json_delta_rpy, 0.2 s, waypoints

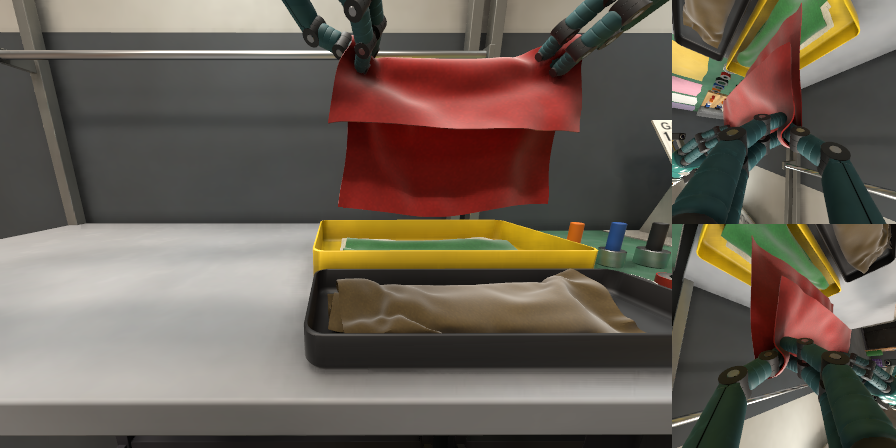R 476 -238 255, 52 62 -59, -76 65 0, 0, tips 0 -3 146, 12 4 146, -12 5 147. L 477 -24 258, 52 -63 -58, 78 63 0, 0, tips 0 4 146, 12 -5 147, -12 -5 147. Base. Head 0 13. Camera 193 0 135, 98 0 -22, 0 -100 0

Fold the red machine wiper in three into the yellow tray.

{"right": {"position": {"x": 0.2, "y": -1.9, "z": -8.8}, "rotation": {"roll": 1.0, "pitch": -1.0, "yaw": -0.5}, "thumb": {"thumb_x": 0.0, "thumb_y": 20.8, "thumb_z": -12.1}, "index": {"index_x": 0.0, "index_y": -15.7, "index_z": -7.8}, "middle": {"middle_x": 0.0, "middle_y": -17.9, "middle_z": -9.4}}, "left": {"position": {"x": 0.2, "y": -2.1, "z": -9.7}, "rotation": {"roll": -1.5, "pitch": -1.0, "yaw": 0.5}, "thumb": {"thumb_x": 0.0, "thumb_y": -20.6, "thumb_z": -12.0}, "index": {"index_x": 0.0, "index_y": 16.9, "index_z": -8.2}, "middle": {"middle_x": 0.0, "middle_y": 17.2, "middle_z": -8.6}}, "base": {"forward": 0.0, "left": 0.1, "turn_left": 0.0}, "head": {"pan": 0.0, "tilt": 0.1}}
